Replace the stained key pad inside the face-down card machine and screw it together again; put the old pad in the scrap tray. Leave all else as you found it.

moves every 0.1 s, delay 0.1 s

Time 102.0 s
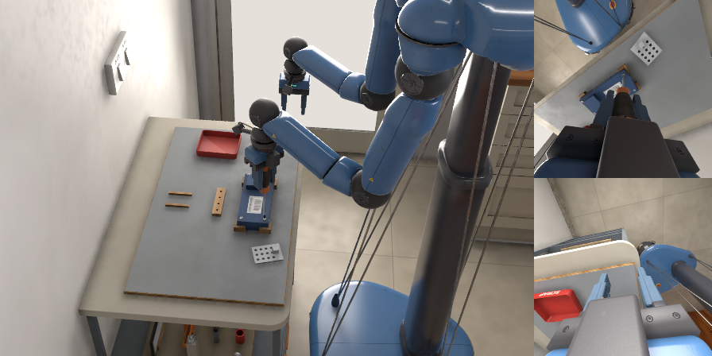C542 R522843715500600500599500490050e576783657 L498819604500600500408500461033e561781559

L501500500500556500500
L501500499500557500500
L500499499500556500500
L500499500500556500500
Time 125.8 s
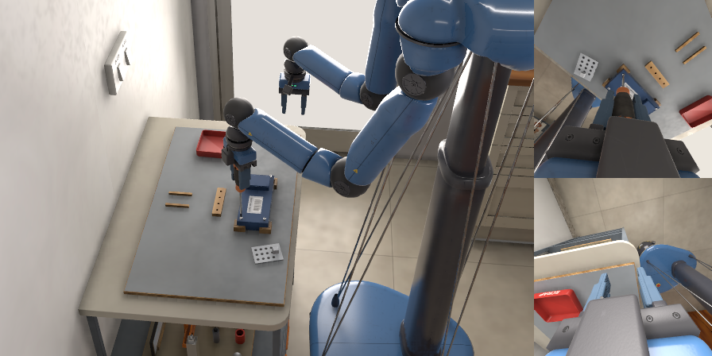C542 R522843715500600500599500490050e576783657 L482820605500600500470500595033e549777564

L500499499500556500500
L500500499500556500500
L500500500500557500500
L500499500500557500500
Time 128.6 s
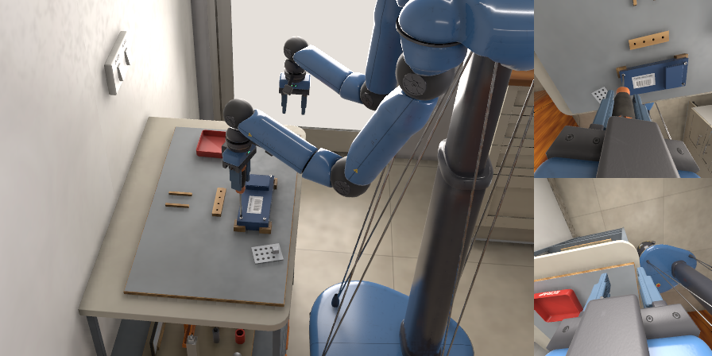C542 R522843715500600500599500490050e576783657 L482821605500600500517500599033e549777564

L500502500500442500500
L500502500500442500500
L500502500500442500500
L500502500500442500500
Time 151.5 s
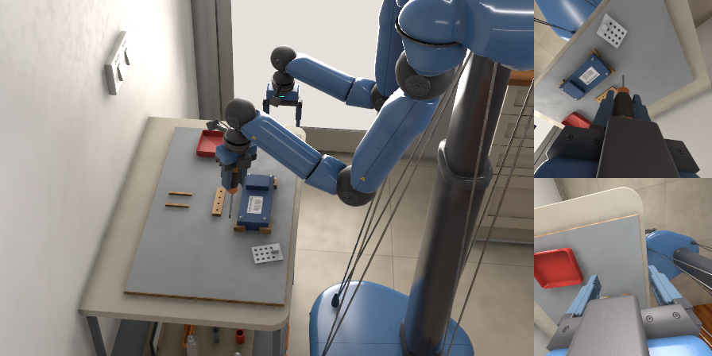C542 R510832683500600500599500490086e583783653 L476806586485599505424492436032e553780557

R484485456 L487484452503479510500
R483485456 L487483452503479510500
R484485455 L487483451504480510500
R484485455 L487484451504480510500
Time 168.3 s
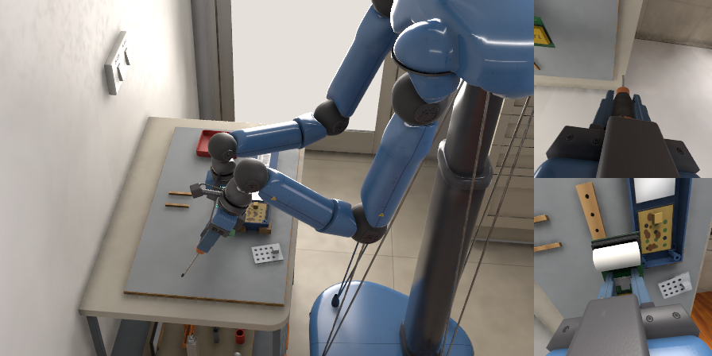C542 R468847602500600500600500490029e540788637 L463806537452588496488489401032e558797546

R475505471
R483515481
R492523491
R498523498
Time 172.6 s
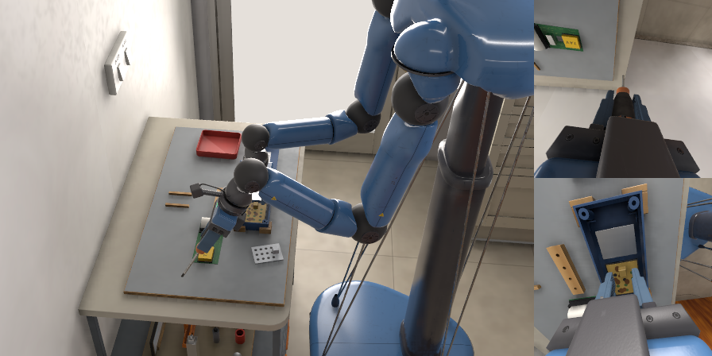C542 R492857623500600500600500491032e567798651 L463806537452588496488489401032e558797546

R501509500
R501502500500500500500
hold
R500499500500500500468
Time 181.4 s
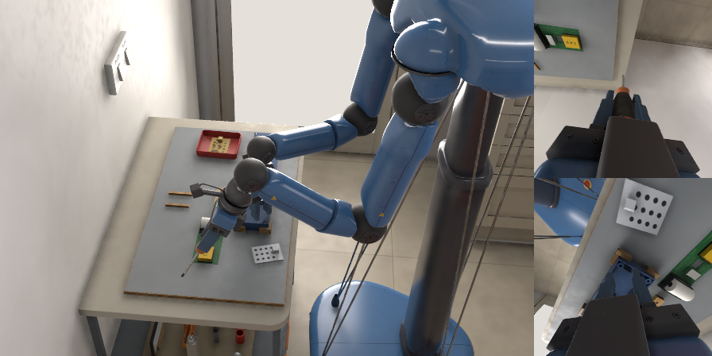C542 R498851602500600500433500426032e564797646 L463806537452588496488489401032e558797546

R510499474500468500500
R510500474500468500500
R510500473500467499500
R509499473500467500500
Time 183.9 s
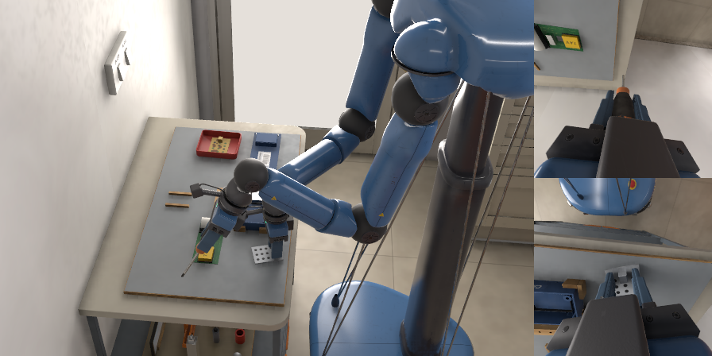C542 R506860580500600499519499402020e561796638 L463806537452588496488489401032e558797546

hold
R500500500
hold
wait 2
R500495500
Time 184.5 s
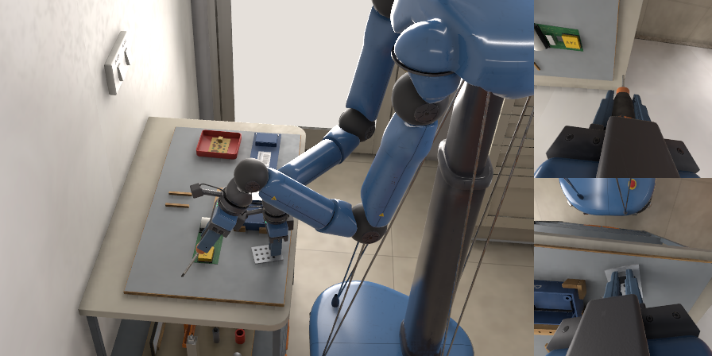C542 R506860580500600500519500402013e561796638 L463806537452588496488489401032e558797546

R500488500
R500478500
R500471501501501500500
R500475503501508500500
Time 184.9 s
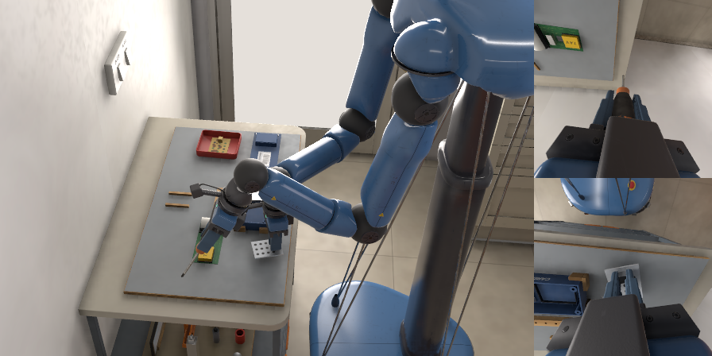C542 R505850581500600500517500401013e561796638 L463806537452588496488489401032e558797546

R499484505500517499500
R498493507500522499500
R497498507500524500500
R498500508500525500500
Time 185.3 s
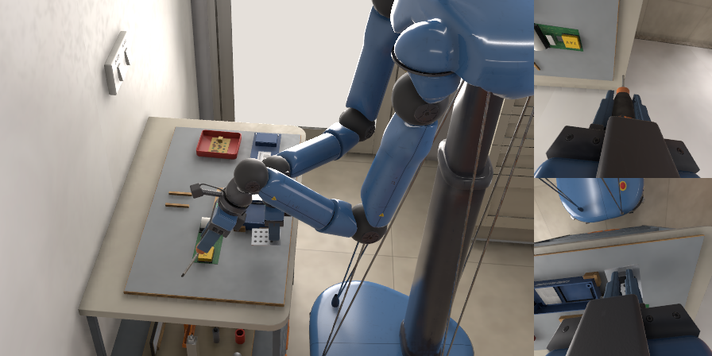C542 R504847583500600500487500401013e561796639 L463806537452588496488489401032e558797546

R498500508500526500500
R498500508500526500500
R498500507500525500500
R498499507501525500500
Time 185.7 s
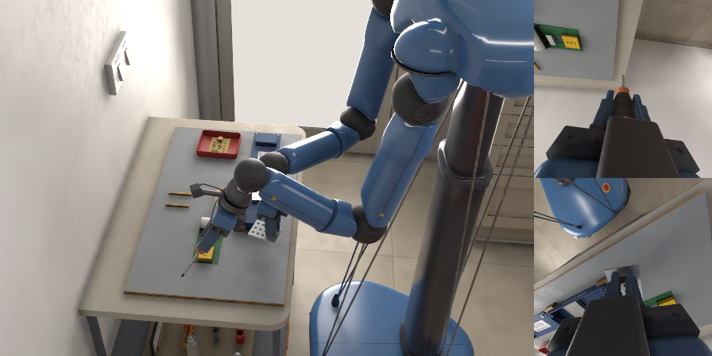C542 R503847587500600500446500416013e562796641 L463806537452588496488489401032e558797546

R497499507501525500500
R497500508500525500500
R498500508500525500500
R498500507500525500500
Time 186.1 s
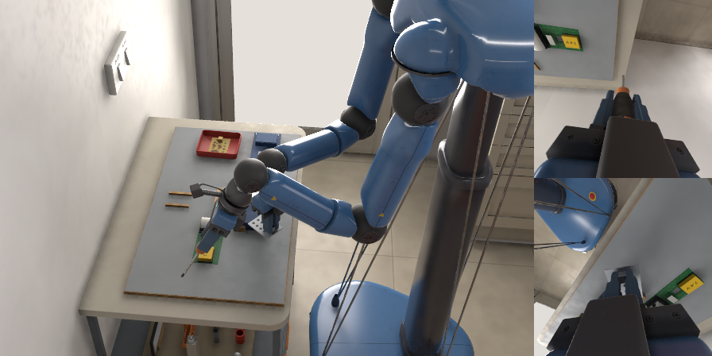C542 R502847590500600500418500443013e563797642 L463806537452588496488489401032e558797546

R498500507500525500500
R498500508500526500500
R498499508500526500500
R498499507500525500500
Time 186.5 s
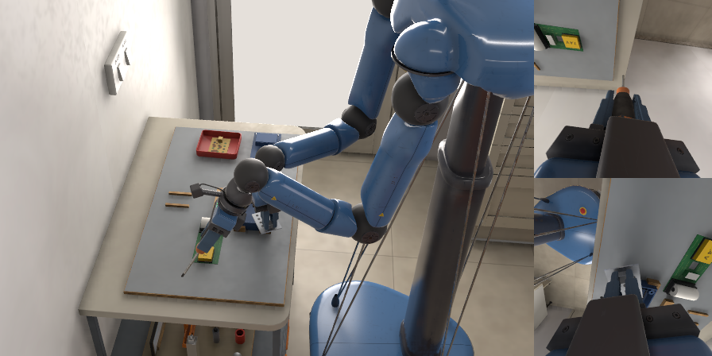C542 R501847593500600500403500475013e563797643 L463806537452588496488489401032e558797546

R498500507500525500500
R498500507500525500500
R497500508500525500500
R497500508501526500500
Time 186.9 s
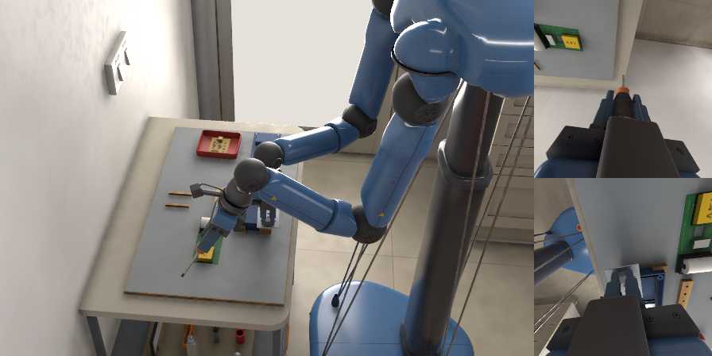C542 R500847597500600500402500519013e564797644 L463806537452588496488489401032e558797546

R498499507501526500500
R498499507500525500500
R498500508500525500500
R498500508500525500500
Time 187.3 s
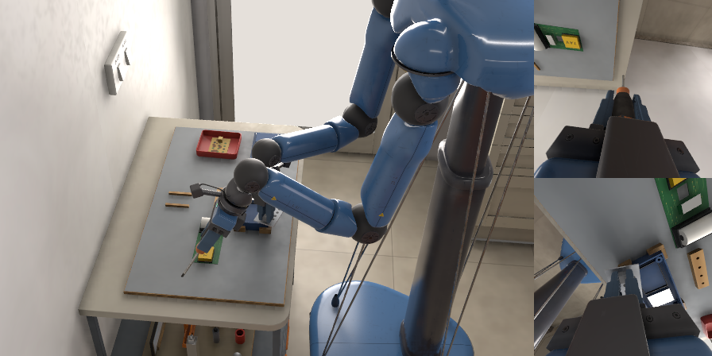C542 R499847600500600500417500555013e564797645 L463806537452588496488489401032e558797546

R498500508500525500500
R498500507500525500500
R498499507500526500500
R498499507500526500500
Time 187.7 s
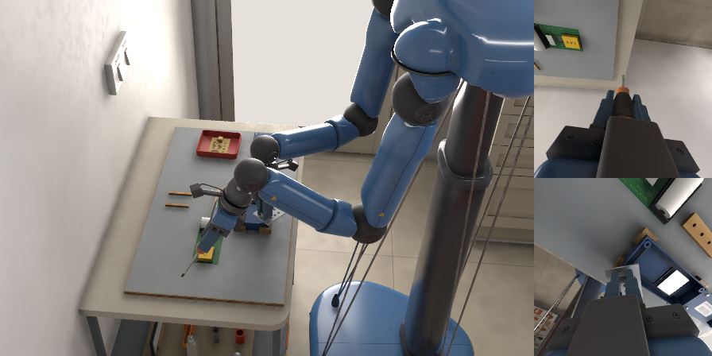C542 R498847603500600500441500580013e565797647 L463806537452588496488489401032e558797546

R498500507500523500500
R498500505500514500500
hold
hold
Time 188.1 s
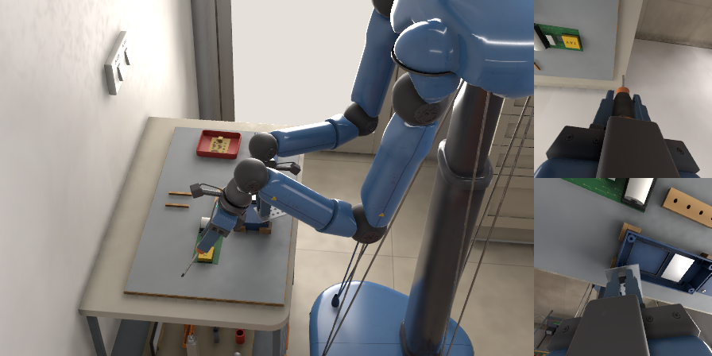C542 R498847605500600500460501592013e565798647 L463806537452588496488489401032e558797546

hold
R500499502500511500500
R499499506500522500500
R498500508500525500500
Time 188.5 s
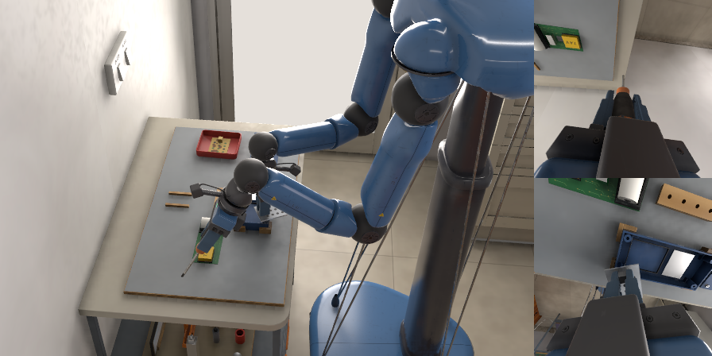C542 R497847606500600500476500597013e565798647 L463806537452588496488489401032e558797546

R498500508500525500500
R498500508501526500500
R498500507501526500500
R498500507500525500500
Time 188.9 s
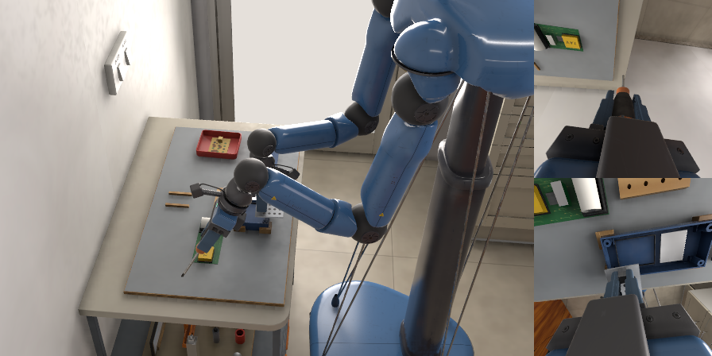C542 R496847610500600500516500599013e565798648 L463806537452588496488489401032e558797546

R498499508500525500500
R498499508500525500500
R498500507500525500500
R498500507500525500500
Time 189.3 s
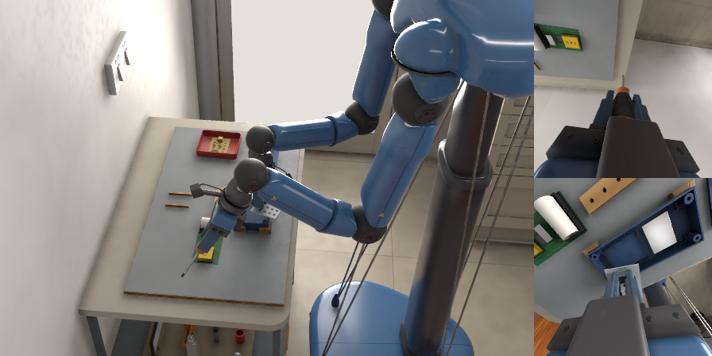C542 R495847613500600500556500583013e566798649 L463806537452588496488489401032e558797546

R498500508500526500500
R498499508500526501500
R497499507500525501500
R497500507500525500500
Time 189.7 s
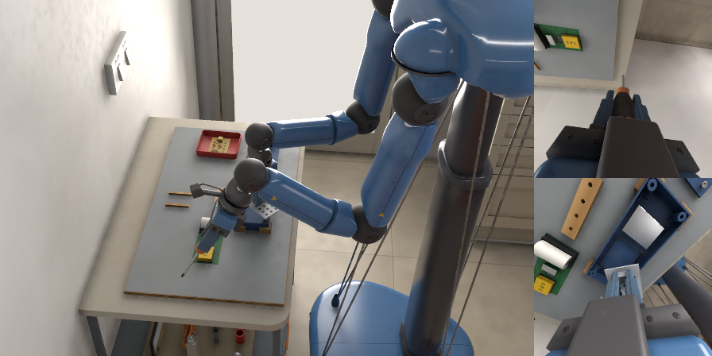C542 R494847617500600500584500555013e567798650 L463806537452588496488489401032e558797546

R498500507500525500500
R498499507500525500500
R498499508500525500500
R498500508500525500500
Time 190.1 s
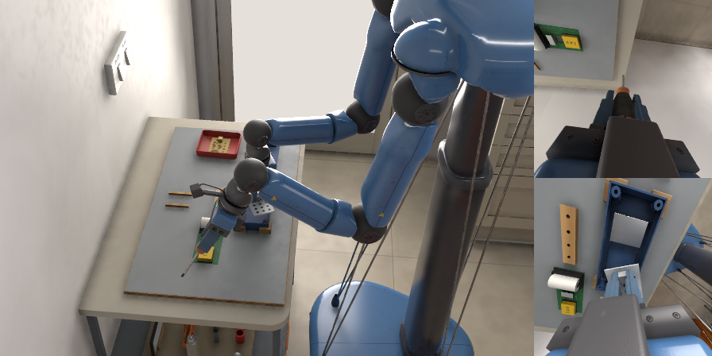C542 R493847620500600500597500523013e567798650 L463806537452588496488489401032e558797546

R498502507500525500500
R498508506500521500500
R499515505500516500500
R499518503500508500500
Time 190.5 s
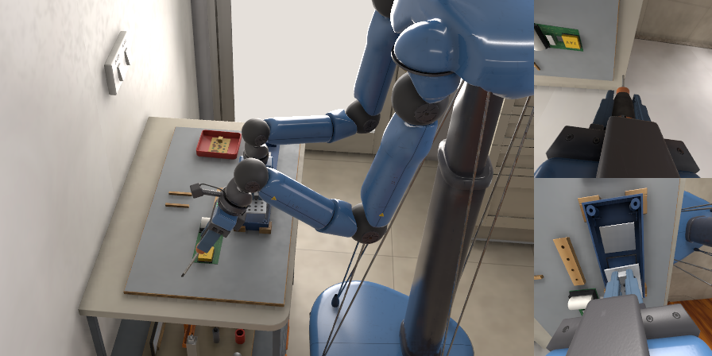C542 R492852623500600500599500490013e567798651 L463806537452588496488489401032e558797546

R500516501
R500508500
R501502500
hold
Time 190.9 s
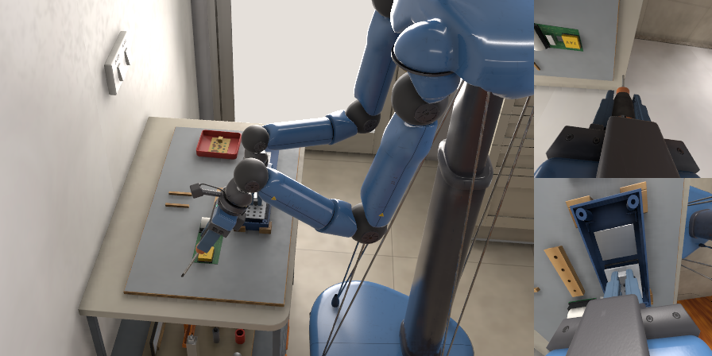C542 R492855623500600500599500489013e567798651 L463806537452588496488489401032e558797546

hold
hold
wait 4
R500503500
R499507500500499500500
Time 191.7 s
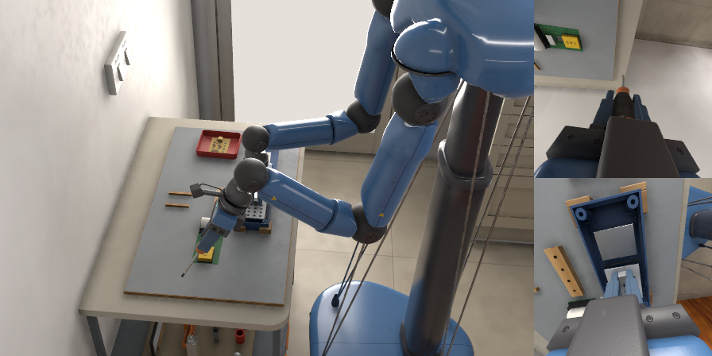C542 R492856623500600500599500490013e567798651 L463806537452588496488489401032e558797546

R499507499
R500506500
R500505500
R500504500
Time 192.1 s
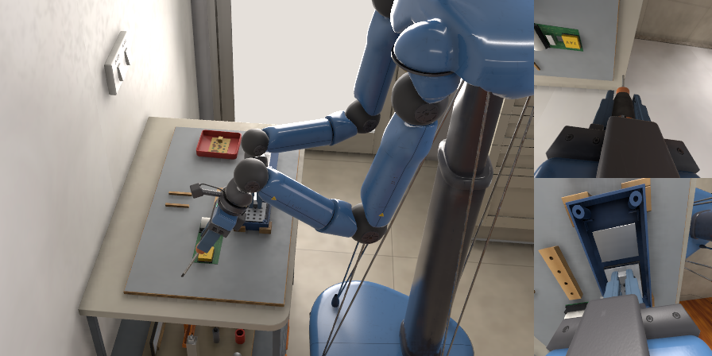C542 R492859623500600500600500490013e567798651 L463806537452588496488489401032e558797546

R500502500
hold
hold
R501501500500500500519
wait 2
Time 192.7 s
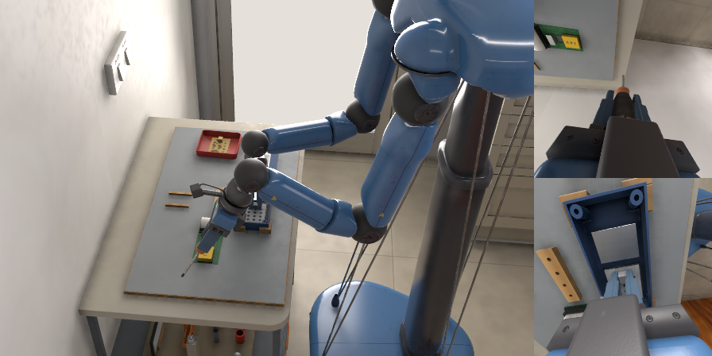C542 R492859623500600500600500490013e567798651 L463806537452588496488489401032e558797546

hold
R500500500
hold
R500495500
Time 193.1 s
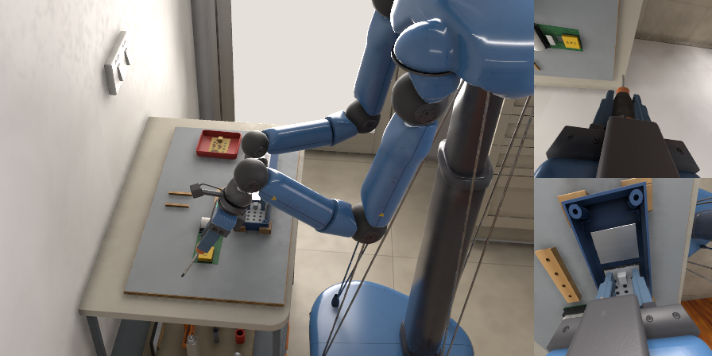C542 R492860623500600500600500490032e567798651 L463806537452588496488489401032e558797546

R500488500
R499482499500500500512
R497476497
R489479489
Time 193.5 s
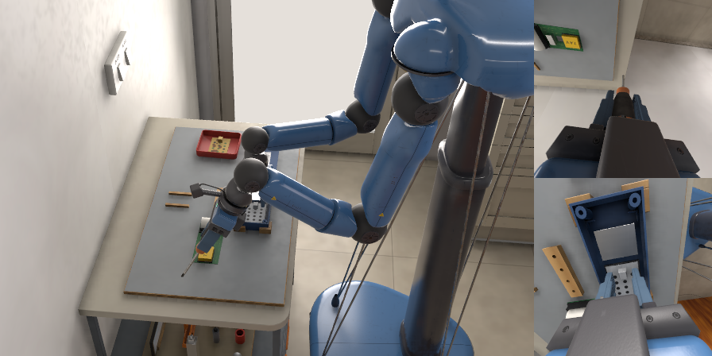C542 R492854622500600500600500490033e566798651 L463806537452588496488489401032e558797546

R477488478
R469495471
R467498468
R466499467
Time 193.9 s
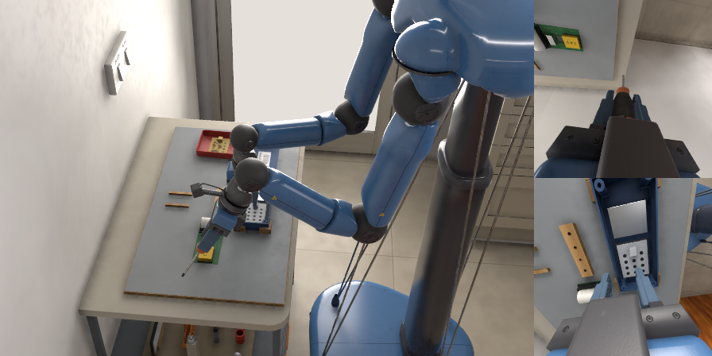C542 R481849612500600500600500490044e552794643 L463806538452588496488489401032e558797546

R467499467
R467499468
R468500469500501501500
R475504475
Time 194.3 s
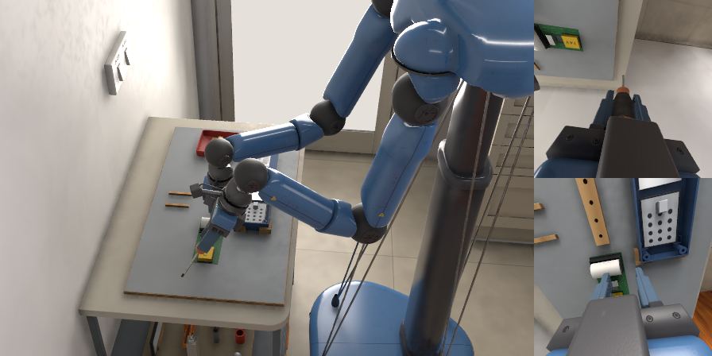C542 R466849598500600500600500490044e535785633 L463806537452588496488489401032e558797546

R486509486
R495509495
R499504499
hold
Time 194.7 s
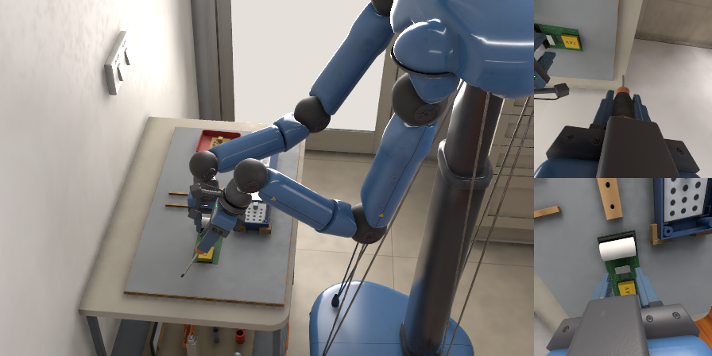C542 R460852592500600501599500490044e530780629 L463806537452588496488489401032e558797546

hold
hold
hold
R500506500
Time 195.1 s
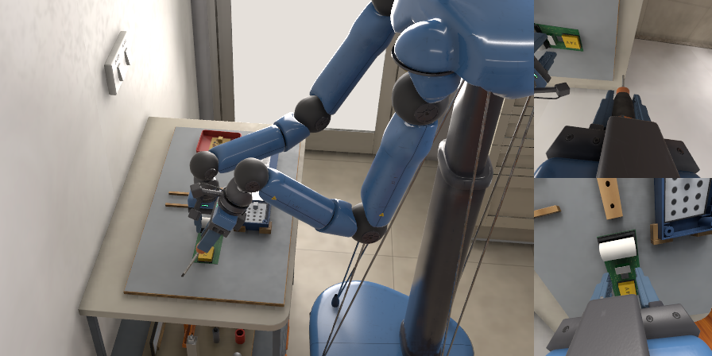C542 R460852592500600500599500490044e530781629 L463806537452588496488489401032e558797546

R500511500
R500514500
R500515500
R501514500
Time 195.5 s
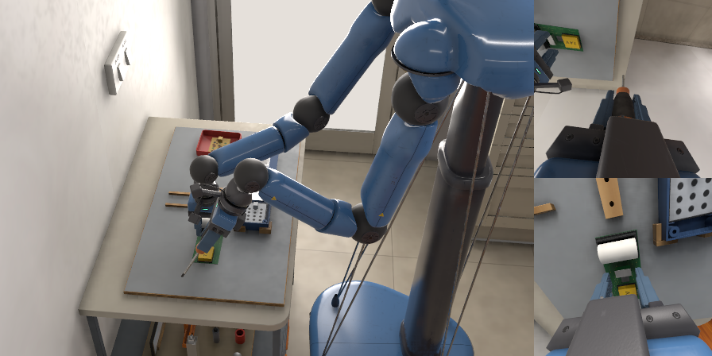C542 R460858592500600500599500490044e528779629 L463806537452588496488489401032e558797546

R501510501
R500505500
R500501500
hold
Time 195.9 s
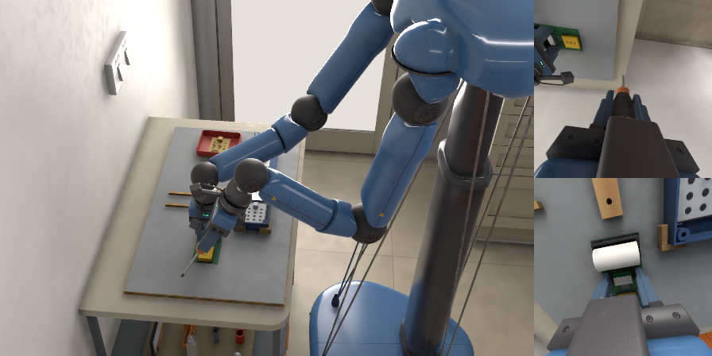C542 R460861592500600500599500490044e528779628 L463806537452588496488489401032e558797546

R501500500500499500460
R500500500500499500460
R500500500500500500460
R500499500500501500466
